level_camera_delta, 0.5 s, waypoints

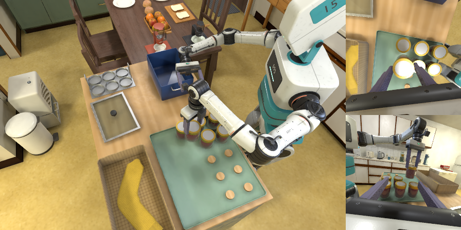R 110 887 797, 17 9 -98, -99 0 -17, 104. L 96 868 544, 0 100 1, 76 0 65, 73. Base. Camera 1068, 0 82 57, 100 0 0

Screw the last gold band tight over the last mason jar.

R500500500500498500500 L494596479499480500491 B500500500
